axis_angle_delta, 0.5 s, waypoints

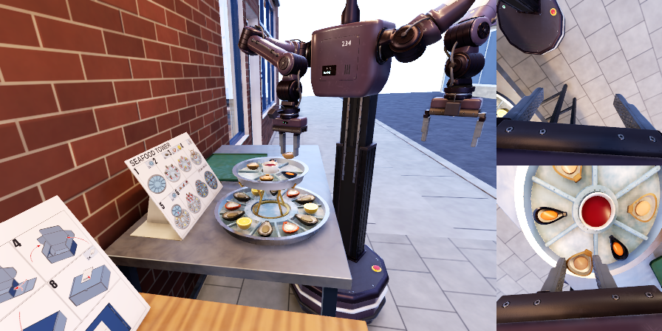R 458 12 229, 0 0 -100, 10 -100 0, 41. L 213 414 277, 0 0 -100, 0 100 0, 110. Base. Camera 1156 541 482, -65 -69 -33, -72 69 -5

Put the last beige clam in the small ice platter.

right position: 0.4 0.9 -3.9; rotation: -0.01 0.02 1.00 2.7; gripper: 5.6
left position: 0.0 -0.1 0.0; rotation: 1.00 -0.07 -0.02 0.1
base: 0.0 0.0 0.0
